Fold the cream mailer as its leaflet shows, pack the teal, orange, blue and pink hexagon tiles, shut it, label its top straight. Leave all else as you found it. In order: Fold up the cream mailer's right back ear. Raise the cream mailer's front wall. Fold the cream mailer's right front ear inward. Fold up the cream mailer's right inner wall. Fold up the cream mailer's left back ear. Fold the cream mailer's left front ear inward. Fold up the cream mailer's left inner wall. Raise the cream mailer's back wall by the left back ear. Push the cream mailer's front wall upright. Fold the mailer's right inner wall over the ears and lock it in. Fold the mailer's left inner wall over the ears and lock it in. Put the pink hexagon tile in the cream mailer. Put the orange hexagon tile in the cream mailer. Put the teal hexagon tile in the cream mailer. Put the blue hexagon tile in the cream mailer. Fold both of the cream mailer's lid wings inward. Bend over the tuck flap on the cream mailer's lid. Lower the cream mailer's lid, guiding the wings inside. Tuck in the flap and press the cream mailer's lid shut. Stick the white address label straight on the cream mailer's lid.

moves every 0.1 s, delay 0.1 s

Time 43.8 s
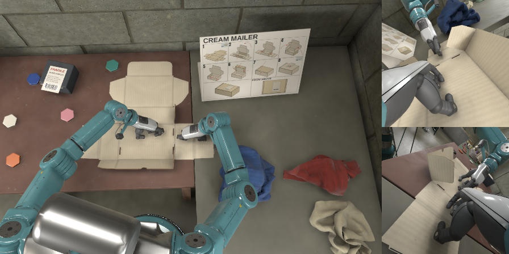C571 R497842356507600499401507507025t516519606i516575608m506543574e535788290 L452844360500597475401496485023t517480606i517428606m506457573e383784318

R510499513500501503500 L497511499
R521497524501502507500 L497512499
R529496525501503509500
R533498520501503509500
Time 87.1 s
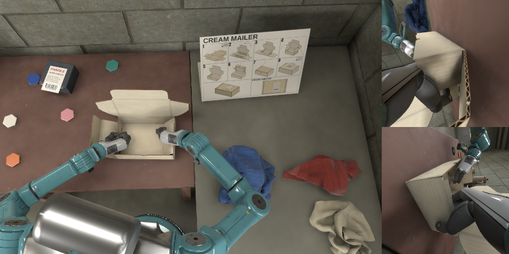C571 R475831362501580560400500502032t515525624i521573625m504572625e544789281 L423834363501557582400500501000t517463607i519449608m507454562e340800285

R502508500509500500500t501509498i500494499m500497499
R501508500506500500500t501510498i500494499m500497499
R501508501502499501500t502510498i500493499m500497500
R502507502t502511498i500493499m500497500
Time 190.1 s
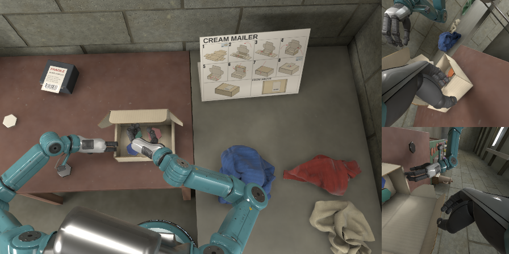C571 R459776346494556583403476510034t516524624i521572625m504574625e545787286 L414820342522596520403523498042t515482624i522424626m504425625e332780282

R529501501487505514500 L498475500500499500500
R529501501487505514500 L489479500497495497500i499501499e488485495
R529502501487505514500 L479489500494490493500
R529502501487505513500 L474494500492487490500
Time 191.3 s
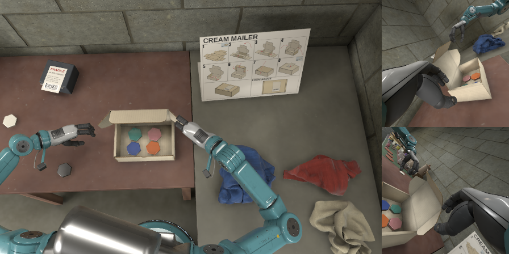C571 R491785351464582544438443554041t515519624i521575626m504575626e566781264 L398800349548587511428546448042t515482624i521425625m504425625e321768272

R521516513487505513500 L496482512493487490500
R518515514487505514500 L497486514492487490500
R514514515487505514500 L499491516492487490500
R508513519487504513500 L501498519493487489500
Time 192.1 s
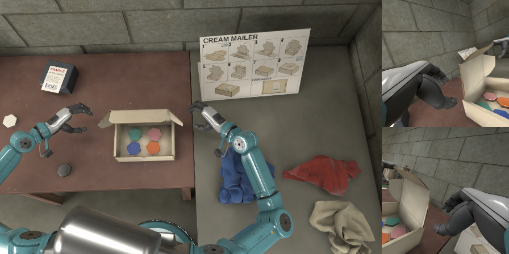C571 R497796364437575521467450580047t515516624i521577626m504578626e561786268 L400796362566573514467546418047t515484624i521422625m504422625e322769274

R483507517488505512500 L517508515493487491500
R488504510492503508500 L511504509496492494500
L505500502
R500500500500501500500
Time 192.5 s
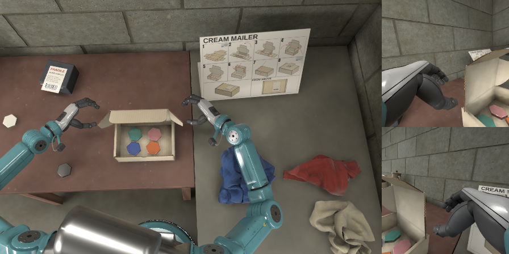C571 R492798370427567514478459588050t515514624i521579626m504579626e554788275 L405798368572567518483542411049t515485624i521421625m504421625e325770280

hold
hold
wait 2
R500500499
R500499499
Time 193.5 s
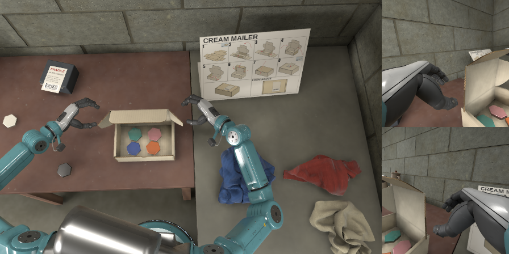C571 R492798370428568515479458588050t515514624i521579626m504579626e554788275 L405798368572567518483542411049t515485624i521421625m504421625e325769280

R475500499 L525500501499500500500
R472500499e494500507 L528500501
R476500498 L525500500
R478500496 L523500498
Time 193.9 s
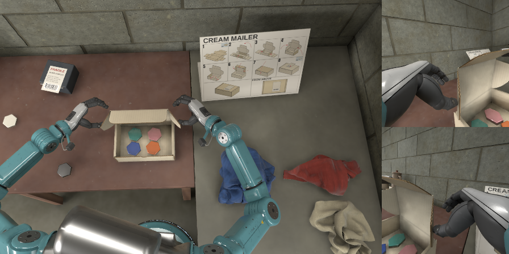C571 R482798369428568514479459589050t515514624i521579626m504579626e552789277 L416798368572567517483541410050t515485624i521421625m504421625e330776283

R478500496 L521500497
R480501494501500500500 L519501495501500500500t501500500
R483502490503500500500 L518503491503500500500
R487505485506500501500 L515505486506500500500t502500500
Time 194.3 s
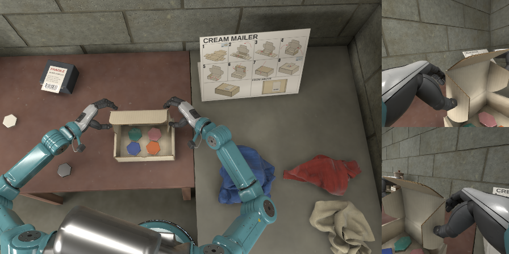C571 R473798367428568515479457588051t513513624i521579626m504579626e549791277 L424798366571567519483543411050t513486624i521421625m504421625e335783283

R491508481510500501500t503501501 L511507482510500500500t503500500
R495512479514500501500 L506511479514500500500
R497514478517500501500t503502501 L503515477517500500500
R499515481516500501500t502502500 L502516481517500500500t503499500
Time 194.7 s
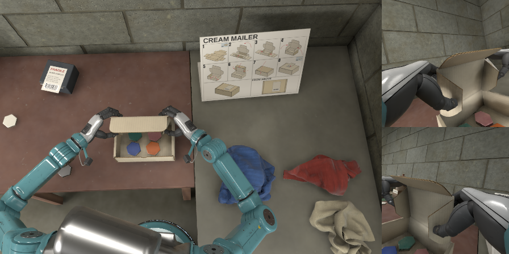C571 R471802359427563528479441578051t515514625i521580626m504579626e551796268 L427802358571563531483559421051t515486624i521420625m504421625e338793272

R497515486513500500500e493515479 L502515485515500500500
R499513490511500500500t502501499e469533470 L501513489511500500500
R501508494507500500500i500498499e471528476 L500509493506500500500t501499500
hold
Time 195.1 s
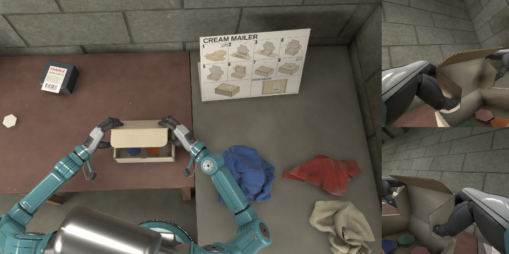C571 R470807354427557537479430568050t516515624i521581626m504579626e547802260 L427807354571557541483570431051t516486624i521419625m504421625e340797265

R501501500
Rt500501500i500497500 Lt500499500i500503500
hold
hold
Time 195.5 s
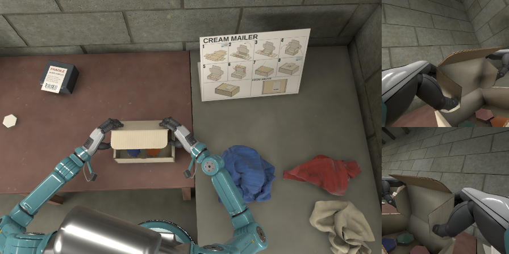C571 R471807354427557538479429567050t516515624i521580625m504579626e544805257 L427807353571557541483571432051t516486624i521419625m504421625e341798264

R503501498503501500500t499496500i500501500m500504499 L500503491513501506500i500504500
R509502495505501500500t499494500i500503500m500505499 L500507483524503512500t500499500
R518503495506501501500t499494500i500504500 L500508483520505514500
R525502495506501501500t500504500i500496500m500497500 L499507489509506513500t499499500
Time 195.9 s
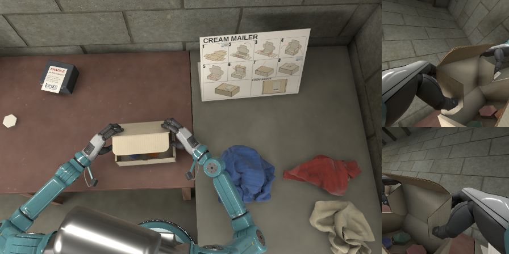C571 R475807353428555542480425563060t515509624i521583625m504584625e542806253 L427809349566555551470582450051t516486624i521420625m504421625e340798260

R525496490502502498500 L499506494502508512500i500504500
R520488482497503496500t500506500m500495500 L498504496500508512500
R510482478495504496500t500505500i500496500m500496500 L498501498500507510500i501505500
R501478478496503498500t500505500m500496500e526482490 L499500500500507509500t500498501i501506500
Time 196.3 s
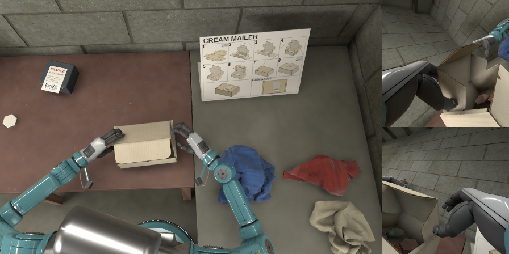C571 R483804346432559544479427565048t515515624i521577625m504578625e554800247 L426811347561565546452576456051t515486624i521419626m504421625e332788268

R497475479497502498500t501507500i500496500m500498500e499502484 L499499501500507508500
R495473477495503497500t500502500i500499500m500498500 L499499502500508509500
R494471475494504496500t500509499i500494500m500497500 L499498502500509510500t501498500
R482480482496504497500t500499500i500501500m500499500 L498499502500506507500i499505499
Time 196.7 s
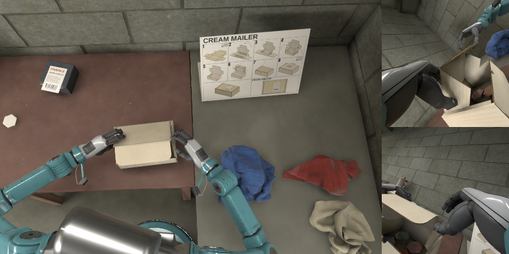C571 R481792336437564543479432571038t515521624i521573625m504575625e550803240 L425810347557572540438569463049t515485625i522421626m504421625e327775278

R465492491 Lt500501499
R454499497
R451501498 Li500503500
R451502498
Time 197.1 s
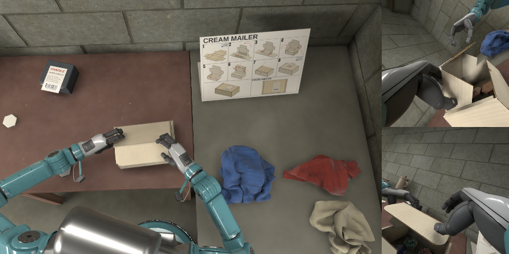C571 R467790334438566543480434572040t515519624i521574625m504575625e536811241 L425810347556573539436568464049t515485624i521422625m504421625e327773280

R453503499e461509507 Li501502500
R466512502e481504505
R481521504e501500503 L500500500
R492517503e508499501 L500494507i500501500
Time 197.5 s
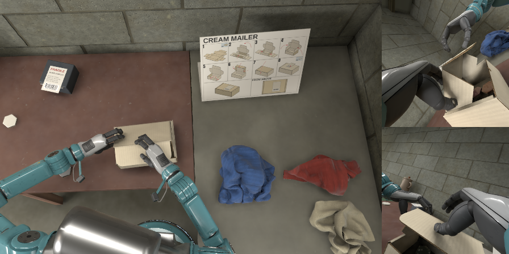C571 R449795334438566543480434572040t516519624i521575625m504575625e521815244 L425810347556574538436568464049t515486624i521423625m504421625e327773280

L496488515t500498500i500501500m500502500
R499502501t499498500 L478490515t500497500i500502500m500501500
L461497509t501488499i499508499m500504499
L464515504t500497500i500501500m500503500
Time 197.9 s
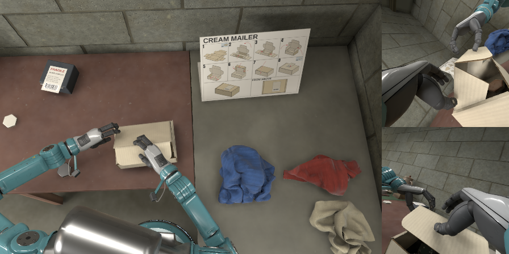C571 R449797334438566543480434572040t516520624i521575625m504575625e522815245 L419807352556574538436567464045t515483624i521425625m504422625e325768282

R500501500 L478530502t501492499i500505500m500504500
Rt499498500 L491525501t500503501i500497501m500501501
Rt499497501 L498510500i500497500
hold
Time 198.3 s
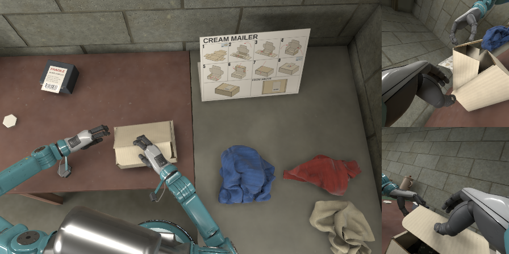C571 R449797334438566543480434572041t516519624i521575625m504575625e522815245 L410816353556573538436568464039t515479625i521426626m504425626e324767280

Lt500502500
L501501499
Rt498498500 L506508491500496500500
L512516481500491500500
L511518481500492500500e505530474
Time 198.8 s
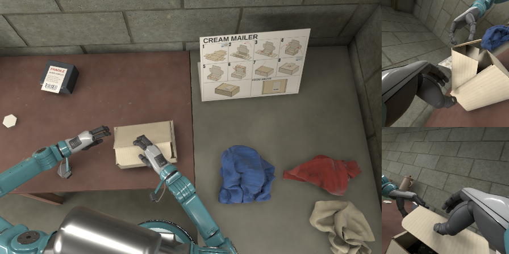C571 R449797334438566543480434572041t516518625i521575625m504575625e522815245 L412818350554573541437568462042t515481625i521425625m504425626e324774274

L506515490500496500500e505518487
L502513498e504509497
L500514501e504506500
R492499499500499500500 L500512500e503504501
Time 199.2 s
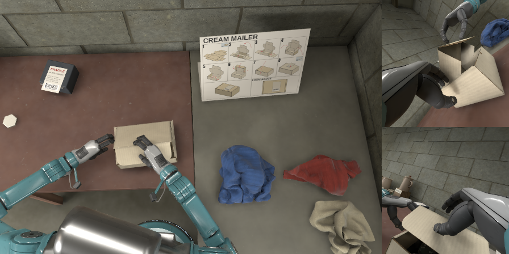C571 R449797334438566543480434572042t515518625i521575625m504575625e522815245 L414825347552573544440568458042t515481625i521425625m504425626e326779271

R478498495500496500500e495500509
R467498492500494500500e493500514
R464497492500493500500 Li500504501
R472501494500495501500t500500499
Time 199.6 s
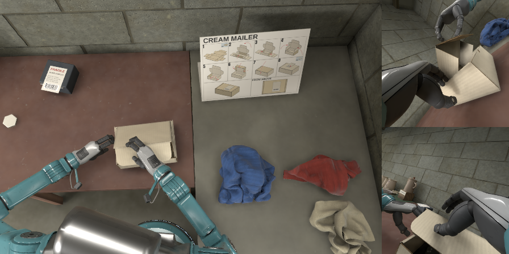C571 R440796332436566540476434571042t514517625i521575625m504575625e520815248 L414826346553573544440569459043t515481625i521422625m504425626e327779271

R486511498 Li500506500
R497517503500499500500
R500517507t500499500 Li500507499
R499514509t500499501
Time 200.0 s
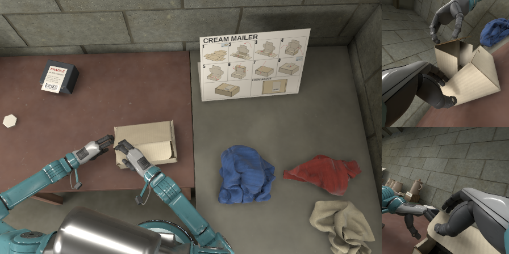C571 R433800331434565537473434570041t515519624i521575625m504575625e517815249 L414826346553572544440569459043t515481625i521422626m504425626e327779271

R499510511m500500501 Li500507499
R499508511t500505500i500497500m500499500
R499509510t500509499i500495500m500498500 Li500508499
R499511506t500510498i500495499m500497499 L499505500
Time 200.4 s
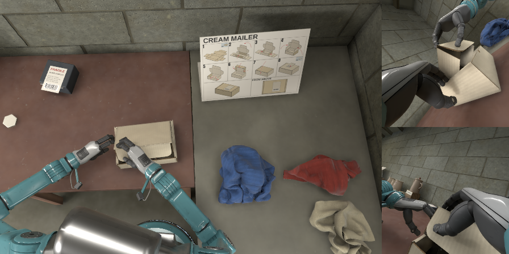C571 R433804335434566537473434570043t516517624i521574625m504575625e518814252 L414826347553572544440569459043t515481625i521423626m504425626e327780271

R499515501t499507499 Li501508499
R499518497t499504500i500497500 Li501509499
R500520495t499502500i500498500m500499500
R503516493496500499500t500501500i500499500m500500501
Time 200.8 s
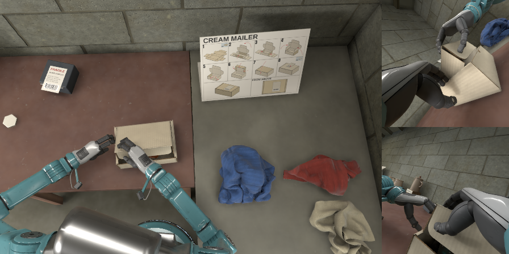C571 R432810335434565537473434570038t516520624i521573625m504574625e519815250 L414826347553572544440569459042t515481625i521423626m504425626e327779271

R508509490489500499500t500501500i500500499m500499500
R510504491483500498500t500501500i500501500m500500499 Li500510498
R506503492481500498500t500499500i500502500m500499499
R502502495485500498500t500497499i500503500m500499499e500499510 Li499510498
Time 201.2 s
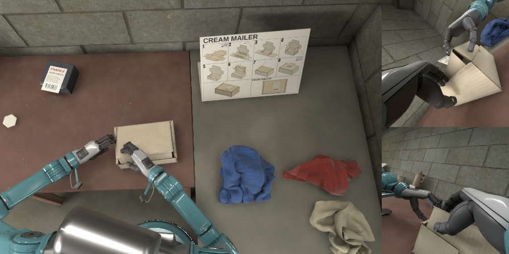C571 R435814331435572525472447580040t517520624i521573625m505578625e520815249 L414825347553572544440569459042t515481625i522423625m504425626e327779271

Ri500503500m500499499
Rt500496500i500504500m500501499 Li499511499
R500501500499500500500
hold
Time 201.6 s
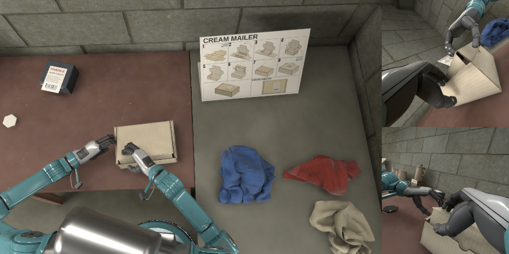C571 R436814329436575518471455585047t516517624i522577625m505580625e520814251 L414825347553572544440569459042t515481625i521424625m504425626e327780271

Rt500499500m499498500 Li500511498
R500500501498500500500 L499503500
R500501501494500499500 L499498499
R500503500494500499500m500497500 L498491499
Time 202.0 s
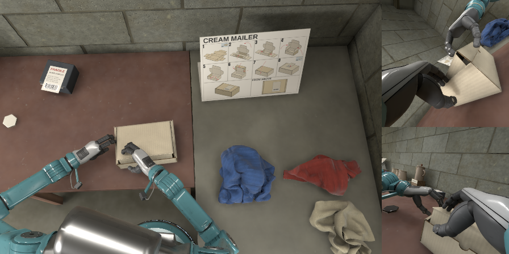C571 R436814329436575516471458586049t516515624i522578625m504581625e520814252 L415825347553573544440569459041t515481625i521426625m504425626e326779271

R500505499 L497484499i501508499
R501506498 L488483501501497500500t500495500i501497501m500505500
R500506498499500500500 L470490503503493498500t500492499i500500501m500504499
R500506499 L459497509503490497500t500498500i500497501m500502500
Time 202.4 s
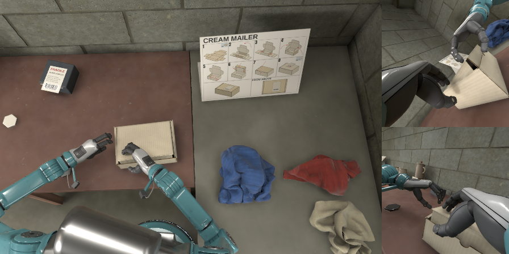C571 R436816329436576513471461588049t516515624i522578625m505580625e520814251 L410819347551573546441569457034t515479625i521432625m504428626e323776267

R500506499 L458501520504489497500t500496499i500501500m500502499
R500506499m500497499 L461503528504488496500t500501500i500498500m500501500
R500506499 L463503530504488496500
R500506499 L464503531504488497500
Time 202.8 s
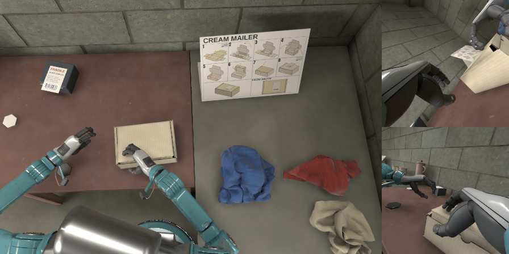C571 R436818328436576512471462588049t516515624i522578625m505580625e520814250 L393819356546567558453574452030t515476624i521431625m504430625e323777264

R500506499m499497500 L464504531504488497500
R500505499m499497500 L464503532504488496500
R500505499 L464503531504488497500
R500506499 L464503531504488497500
